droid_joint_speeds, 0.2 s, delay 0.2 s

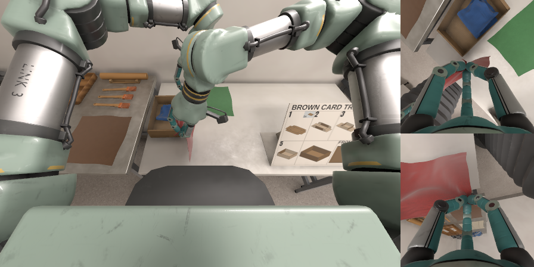R joints 109 16 -95 124 120 -74 -6, 336 59 1070, 0 31 -95, -71 67 22, 1, tips 0 -7 147, 7 5 147, -9 5 147. L joints 112 4 -113 74 -108 113 11, 543 60 1071, 0 31 -95, 97 -25 -8, 3, tips 0 6 147, 9 -7 148, -10 -7 145. Torso joints 399. Base. Head 0 57. Camera 97 0 1421, 54 0 -84, 0 -100 0

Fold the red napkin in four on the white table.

[-0.10, 0.07, -0.07, 0.09, -0.16, 0.02, 0.02, 0.96, 0.000, 0.000, 0.000, 0.000, 0.000, 0.000, 0.000, 0.000, 0.000, -0.09, -0.10, -0.03, -0.07, -0.03, -0.02, 0.08, 0.99, 0.000, 0.000, 0.000, 0.000, 0.000, 0.000, 0.000, 0.000, 0.000, 0.000, 0.000, 0.000, 0.00, 0.00, 0.00]
